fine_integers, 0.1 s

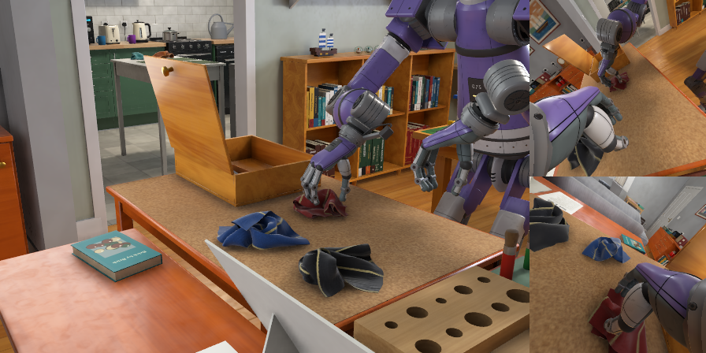R 496 -49 826, 0 1 -100, 96 -28 0, 53, tips 15 13 125, 21 81 125, 4 81 125, -13 81 121. L 457 230 923, 0 0 -100, -18 98 0, 31, tips 15 -24 125, 21 -70 125, 4 -70 125, -13 -70 122. Base. Camera 1264 825 1239, -53 -79 -30, -83 56 -1
49568,-4927,82607,-25092,-18827,-102,5318,1536,1253,12467,2096,8062,12513,435,8081,12515,-1289,8144,12127,45665,23034,92344,2839,-31266,-73,3145,1503,-2352,12455,2109,-6982,12548,408,-7011,12550,-1257,-7024,12156,0,0,0

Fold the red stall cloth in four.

50068,-4826,81807,-25577,-18165,-103,4531,1536,1353,12467,2096,7962,12514,436,7981,12515,-1292,8118,12125,45666,23036,92345,2838,-31266,-68,3153,1498,-2363,12457,2107,-7001,12551,410,-7029,12556,-1254,-7030,12153,0,-1,0
